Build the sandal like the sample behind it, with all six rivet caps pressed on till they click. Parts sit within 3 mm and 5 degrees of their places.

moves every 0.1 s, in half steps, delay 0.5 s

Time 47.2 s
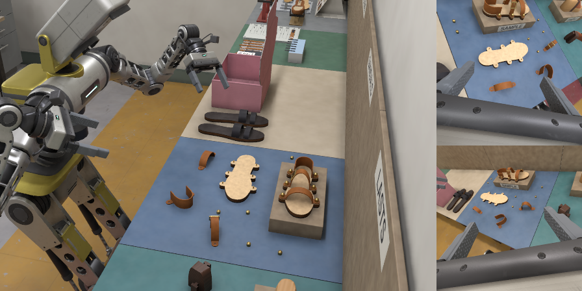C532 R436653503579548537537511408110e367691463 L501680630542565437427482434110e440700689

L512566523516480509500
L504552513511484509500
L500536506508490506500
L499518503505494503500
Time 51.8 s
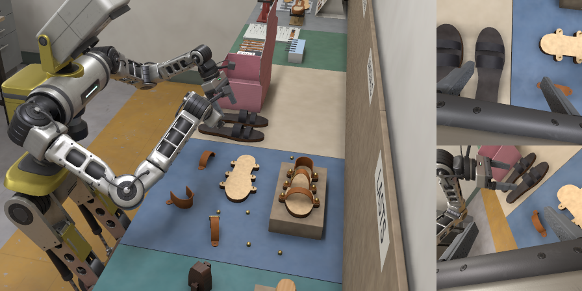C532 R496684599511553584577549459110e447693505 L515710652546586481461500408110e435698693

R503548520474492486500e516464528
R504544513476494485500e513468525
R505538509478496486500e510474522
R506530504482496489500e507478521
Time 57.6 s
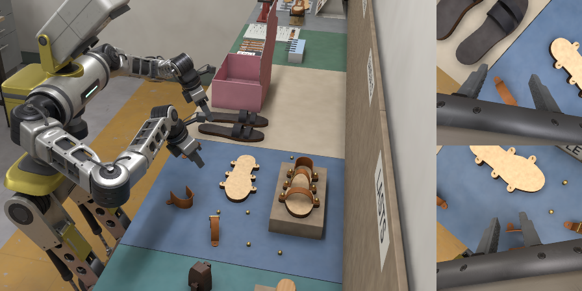C532 R490710563541586529557500418033e442670480 L495711640538591515535500406066e447691692

R483500386499530503500 L488538496495466504500e505500496
R481502386499530503500 L495524497497478503500e504496499
R481506388500528500500 L500510500498490501500
R482508396500526500500
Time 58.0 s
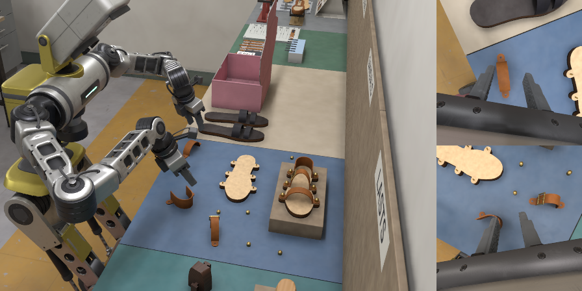C532 R486708538547586519538500407033e425668465 L486719635524594525572500431048e455684689

R486506410498524501500 L500500500
R489506430498520501500
R491506448500514500500
R495504468500508500500
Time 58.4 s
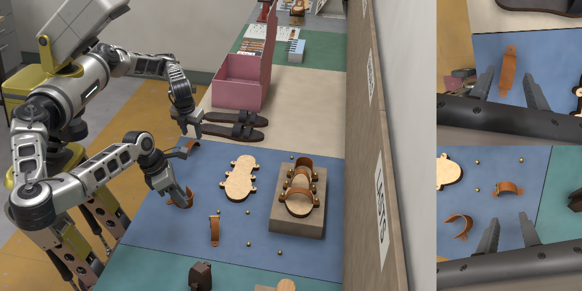C532 R482708513549587508516500401033e406666456 L483727634515595528588500452048e457684688

R497502486
hold
hold
hold
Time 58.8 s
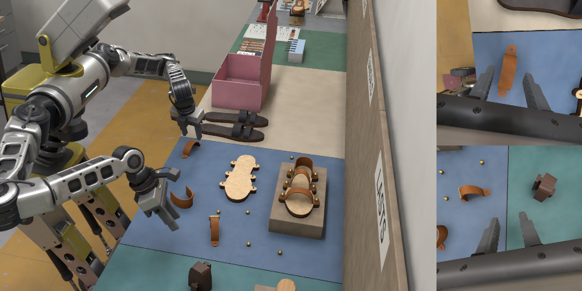C532 R479710494550587499499500400033e392664453 L483728634515595527588500453048e456684688

hold
L499512498
L497522499e500498500
L497528499e501496502
L500526500e501496502
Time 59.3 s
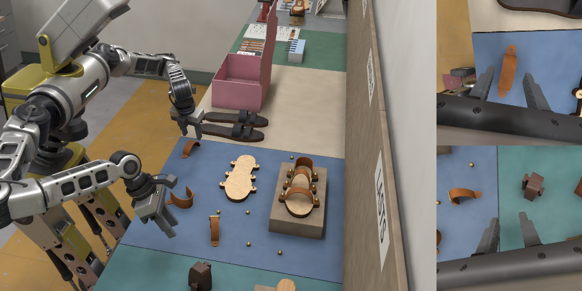C532 R478710489550587498495500400033e389663453 L483727634515595527588500453048e456684688

L500522500
L500516500
L500514500
L500510500
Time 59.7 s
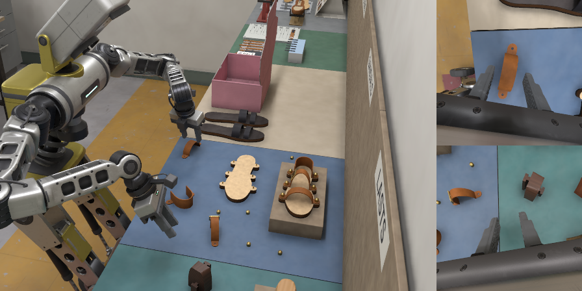C532 R478710490550587498495500400033e389663453 L483731633515595527588500453048e456684688

hold
hold
L500500500500498500460
L500500500500500500460
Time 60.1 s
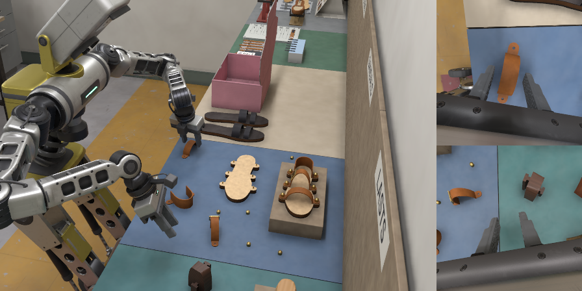C532 R478710490550587498495500400033e389663453 L483735634515595527588500453048e456684688

L500502500500500500460
L500500500500500500490
L500500500500500500490
L500500500500500500490
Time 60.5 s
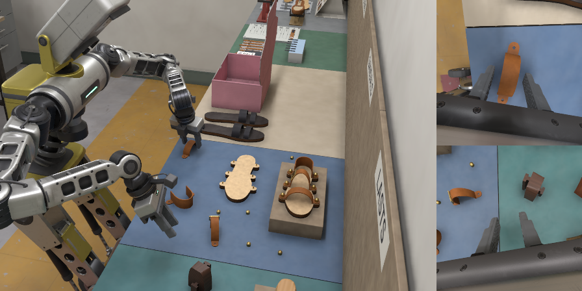C532 R478710490550587498495500400033e389663453 L483736634515595527588500453048e456685688

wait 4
L501486497500504500500
L504472494500508500500
L516464480500518500500
L529462461501530502500e538476475
L543464439501542502500e553464463
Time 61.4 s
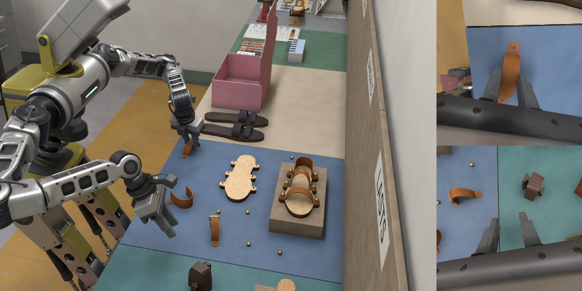C532 R478710490550587498495500400033e389663453 L483736633515595527588500453026e456685688

L553470425500548500500e555472450
L559478417498552501500
L560482414498552501500
L561488412499552498500
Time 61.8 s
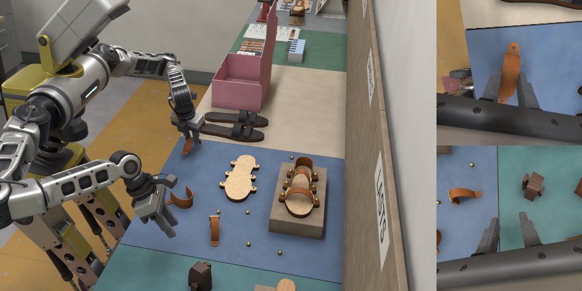C532 R478710490550587498495500400033e389663453 L484731632516595526585500447026e458684687

L560492410499554498500
L560496410498554501500
L561498412498552501500
L557504413499552498500
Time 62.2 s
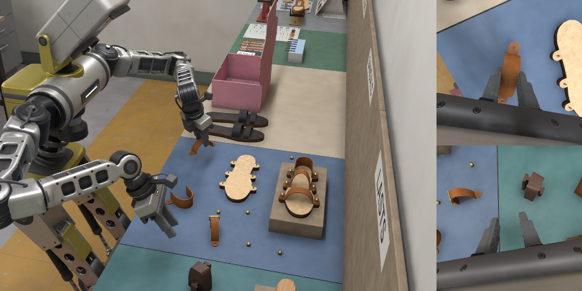C532 R478710490550587498495500400033e389663453 L495725617523595519562501422026e469678677

L553508419499550498500
L547512432498542501500
L537516446498534501500
L523520463499524498500
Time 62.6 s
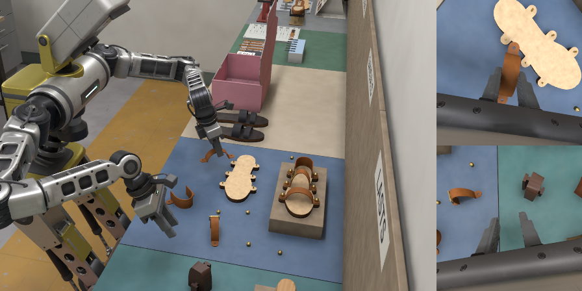C532 R478710490550587498495500400033e389663453 L508723597528596509527501404026e477677663

L512520479499516498500
L506514492500508500500
hold
hold
